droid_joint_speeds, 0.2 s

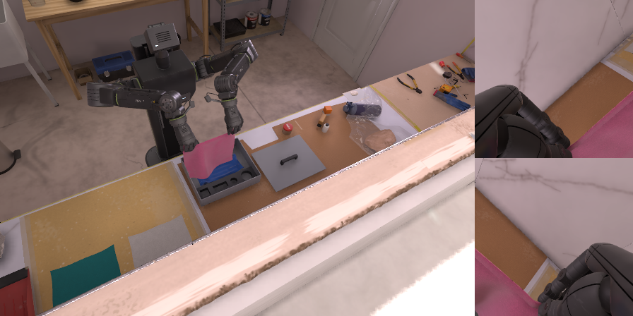R joints 137 26 -112 83 103 -71 52, 573 -85 334, 0 3 -100, 100 6 0, 0, tips 13 35 105, 18 42 106, 2 39 106, -11 38 102, -24 40 92. L joints 137 26 -112 83 103 -71 52, 573 92 334, 0 -3 -100, -100 5 0, 0, tips 13 -30 106, 18 -41 105, 4 -39 106, -11 -38 102, -24 -40 92. Torso joints 647. Base. Camera 1209 -305 1248, -46 33 -83, 49 87 7

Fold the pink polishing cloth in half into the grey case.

[0.00, 0.00, 0.00, 0.00, 0.00, 0.00, 0.00, 1.00, 0.000, 0.000, 0.000, 0.000, 0.000, 0.000, 0.000, 0.000, 0.000, 0.000, 0.000, 0.000, 0.000, 0.000, 0.000, 0.00, 0.00, 0.00, 0.00, 0.00, 0.00, 0.00, 0.99, 0.000, 0.000, 0.000, 0.000, 0.000, 0.000, 0.000, 0.000, 0.000, 0.000, 0.000, 0.000, 0.000, 0.000, 0.000, 0.000, 0.012, 0.167, 0.01]
